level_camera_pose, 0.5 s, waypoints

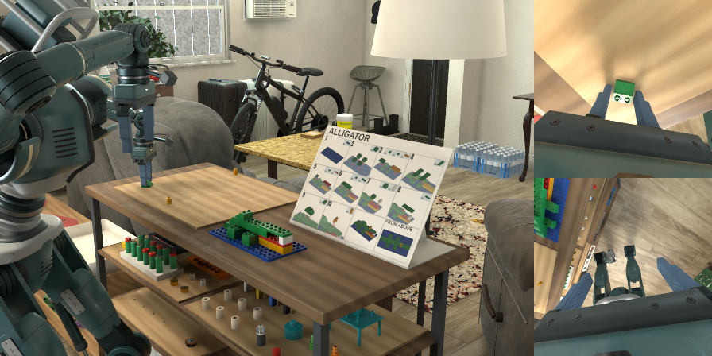R -274 263 1242, 0 100 0, -18 0 -98, 110. L -420 559 1977, -1 100 0, -14 0 -99, 38. Base. Camera 590, 0 27 96, 100 1 0
R431566560500600500482500402110 L395640744499600500486500401038 B500500500

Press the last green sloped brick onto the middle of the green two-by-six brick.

hold
